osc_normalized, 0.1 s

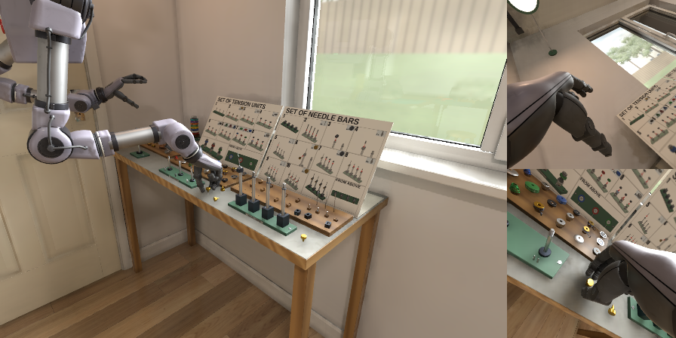R 364 -239 20, 0 0 -100, 98 20 0, 23, tips 15 28 125, 22 66 125, 5 66 125, -11 40 66, -27 37 60. L 289 257 288, 92 -15 -37, -34 20 -92, 96, tips 15 12 123, 26 -105 124, 5 -106 125, -16 -106 122, -40 -102 103. Base. Camera -10 -1086 434, 52 78 -35, 84 -55 1

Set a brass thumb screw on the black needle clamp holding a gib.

[0.000, 0.000, 0.000, 0.000, 0.000, 0.000, 0.63, 0.000, 0.026, 0.005, -0.001, -0.026, -0.003, 0.000, -0.021, 0.004, 0.000, 0.000, 0.000, 0.000, 0.000, 0.000, 0.000, 0.000, 0.000, 0.000, 0.000, 0.000, -1.00, 0.000, 0.000, 0.000, 0.000, 0.000, 0.000, 0.000, 0.000, 0.000, 0.000, 0.000, 0.000, 0.000, 0.000, 0.000, 0.000, 0.000, 0.000]
